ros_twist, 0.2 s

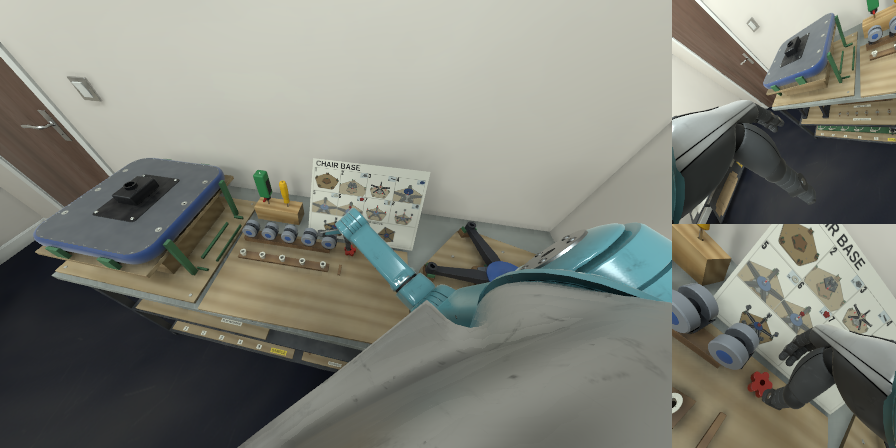R 471 -358 95, -1 0 -100, 70 -71 0, 52, tips 16 13 124, 21 80 125, 4 80 125. L 366 422 349, 0 0 -100, -100 0 0, 96, tips 15 12 123, 21 -106 124, 4 -106 125. Base. Head -34 48. Camera 95 -44 720, 55 -37 -74, -56 -83 0

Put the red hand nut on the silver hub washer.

right_twist: {linear: {x: -0.003, y: -0.004, z: -0.075}, angular: {x: 0.03, y: -0.02, z: -0.01}}
right_gripper: {position: 0.053}
right_thumb: {thumb_x: 0.000, thumb_y: 0.000, thumb_z: 0.000}
right_index: {index_x: 0.000, index_y: 0.000, index_z: 0.000}
right_middle: {middle_x: 0.000, middle_y: 0.000, middle_z: 0.000}
left_twist: {linear: {x: 0.000, y: 0.000, z: 0.000}, angular: {x: 0.00, y: 0.00, z: 0.00}}
left_gripper: {position: 0.096}
left_thumb: {thumb_x: 0.000, thumb_y: 0.000, thumb_z: 0.000}
left_index: {index_x: 0.000, index_y: 0.000, index_z: 0.000}
left_middle: {middle_x: 0.000, middle_y: 0.000, middle_z: 0.000}
cmd_vel: {linear: {x: 0.000, y: 0.000}, angular: {z: 0.00}}
head: {pan: 0.00, tilt: 0.00}
